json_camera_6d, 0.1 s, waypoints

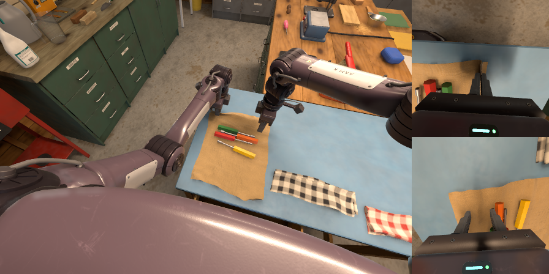R 232 -52 698, 0 51 86, -34 81 -48, 44. L 57 -117 794, 0 52 86, 31 -82 49, 3. Base. Camera 1516, 0 -52 -86
{"right": {"position": [0.232, -0.052, 0.698], "rotation": [0.939, 0.293, -0.177, -0.343, 0.808, -0.480], "gripper": 0.044}, "left": {"position": [0.057, -0.117, 0.794], "rotation": [-0.952, -0.260, 0.162, 0.306, -0.816, 0.491], "gripper": 0.003}, "base": [0.000, 0.000, 0.000]}

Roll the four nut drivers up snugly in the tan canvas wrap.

{"right": {"position": [0.221, -0.044, 0.696], "rotation": [0.953, 0.259, -0.155, -0.302, 0.820, -0.487], "gripper": 0.044}, "left": {"position": [0.057, -0.116, 0.796], "rotation": [-0.952, -0.258, 0.163, 0.305, -0.817, 0.489], "gripper": 0.000}, "base": [0.000, 0.000, 0.000]}
